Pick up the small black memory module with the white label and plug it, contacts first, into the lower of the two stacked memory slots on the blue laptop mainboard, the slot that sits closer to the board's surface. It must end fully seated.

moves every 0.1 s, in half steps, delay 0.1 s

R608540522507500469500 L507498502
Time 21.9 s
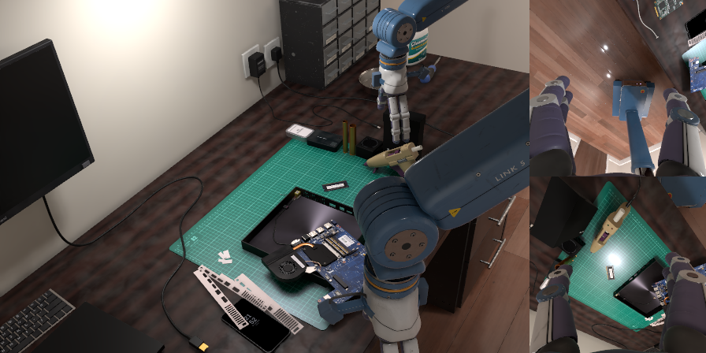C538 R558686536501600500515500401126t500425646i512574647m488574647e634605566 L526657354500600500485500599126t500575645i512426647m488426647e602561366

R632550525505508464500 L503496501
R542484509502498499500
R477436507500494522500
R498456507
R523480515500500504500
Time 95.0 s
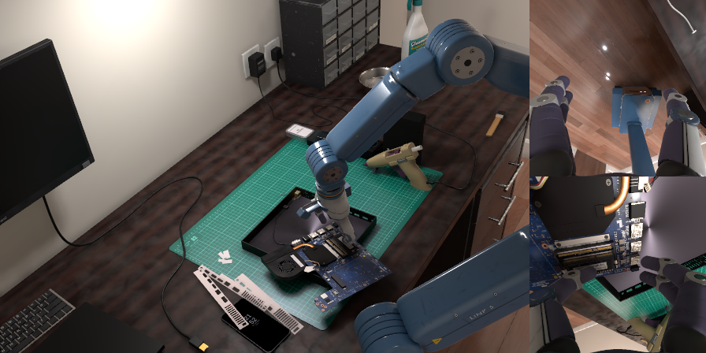C538 R520726486508598519452487587058t500463636i512538638m488538638e582616483 L525706354500600500485500599126t500575645i512426647m488426647e602612366

R505508502t500497501
hold
Rt500496502
Rt500495502
hold
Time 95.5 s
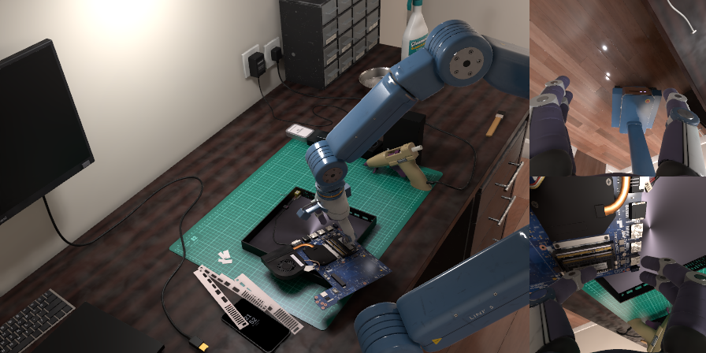C538 R520726486508598519452487587058t500463636i512538638m488538638e582617483 L525706354500600500485500599126t500575645i512426647m488426647e602612366

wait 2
R504502500
R504500500
R504498500
hold
R505498502
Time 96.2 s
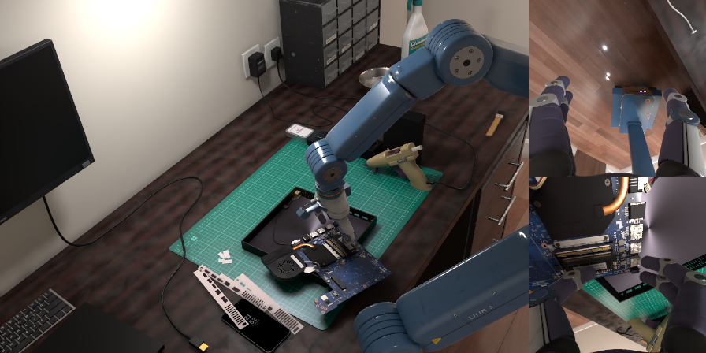C538 R520726486508598519452487587059t500462636i512538638m488538638e582616483 L525706354500600500485500599126t500575645i512426647m488426647e602612366

R505498502
hold
R506496500
Rt500498500
R504494500
R503492503
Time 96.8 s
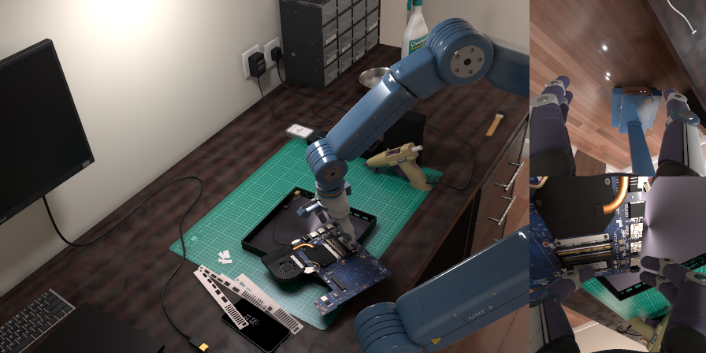C538 R520725486509598519452487587061t500460637i512538638m488538638e582616483 L525706354500600500485500599126t500575645i512426647m488426647e602612366

R503486503t500502500
R504476500
R510442492
R517412483
R520414475
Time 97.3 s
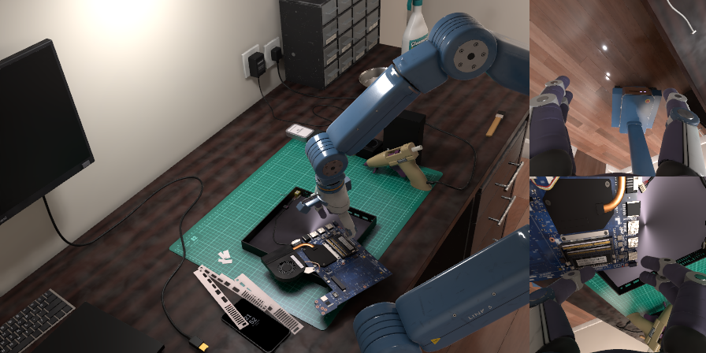C538 R520719486508598519452487587060t500461637i512538638m488538638e584612483 L525706354501600500485500599126t500575645i512426647m488426647e602612366

R520438475
R515462483
R509478490
R507490495
hold
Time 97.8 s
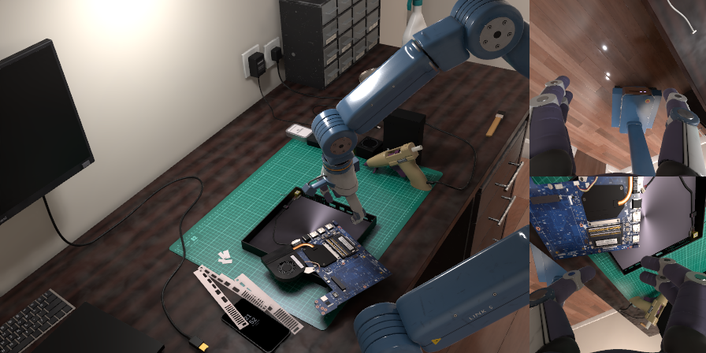C538 R524704480508598520452487587060t500461637i512538638m488538638e591602480 L525706354500600500485500599126t500575645i512426647m488426647e602612366

hold
hold
hold
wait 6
R504496500
hold
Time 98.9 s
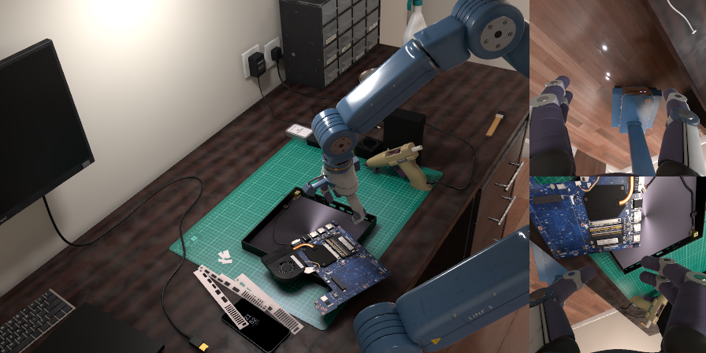C538 R524704480508598519452487587060t500461637i512538638m488538638e591602479 L525706354500600500485500599126t500575645i512426647m488426647e602612366

hold
hold
hold
hold
hold
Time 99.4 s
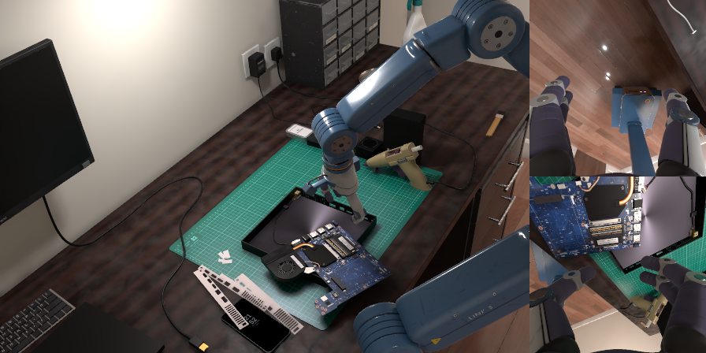C538 R524704480509598519452487587060t500461637i512538638m488538638e591602479 L525706354500600500485500599126t500575645i512426647m488426647e602612366

hold
hold
hold
hold
hold
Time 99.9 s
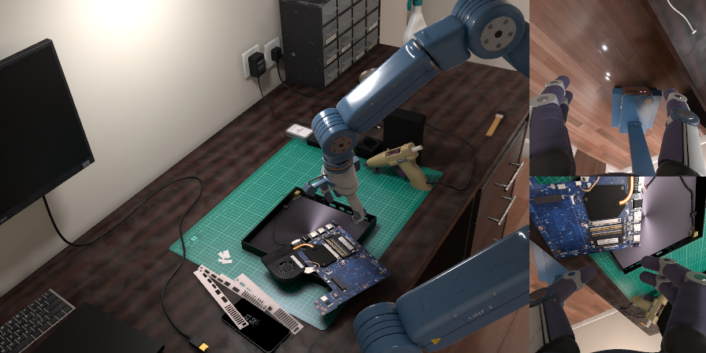C538 R524704480508598519452487587060t500461637i512538638m488538638e591602479 L525706354500600500485500599126t500575645i512426647m488426647e602612366

done
